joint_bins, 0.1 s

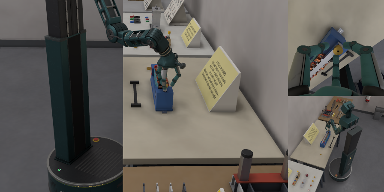R joints 19 28 79 34 -86 123, 556 -103 139, -1 -1 -100, -75 -67 1, 37, tips 0 -29 152, 25 15 153, -19 11 150. Torso joints 781. Base. Camera 1208 -1570 856, -42 80 -44, 88 48 3

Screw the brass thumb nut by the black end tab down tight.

129 140 106 132 111 91 69 128 128 128 128 128 128 126 129 129 128 128 128 128
